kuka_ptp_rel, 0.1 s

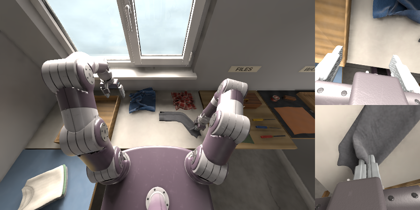R joints 25 42 34 101 4 3 -107, 352 -322 834, 0 0 -100, 98 -19 0, 5. L joints 12 20 16 89 0 55 -12, 470 279 1110, 0 0 -100, 0 -100 0, 94. Torso joints 782. Base. Head 0 55. Camera 15 0 1647, 57 0 -82, 0 -100 0

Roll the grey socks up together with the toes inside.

R: PTP_REL {A1 0.00, A2 0.03, A3 -0.09, A4 0.04, A5 -0.25, A6 0.03, A7 0.23}
R: GRIP(45.2)
